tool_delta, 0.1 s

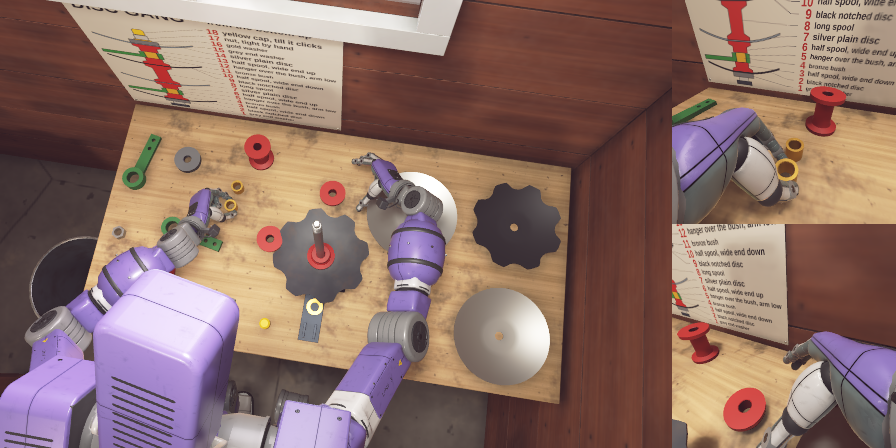R 59 1266 438, -57 82 -2, -3 0 100, 96, tips 15 -12 123, 24 106 124, 7 106 126, -10 40 66. L -263 1311 398, 53 82 21, 36 0 -93, 13, tips 15 -26 124, 15 -65 125, 7 -43 70, -10 -41 61. Base. Camera 1349, 0 97 26, 100 0 0

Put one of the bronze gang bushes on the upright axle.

R500500500t500500499i500500500m500500500r500500499 L527506468499500501487t502484496i502515496m500500497r500499497 B500500500
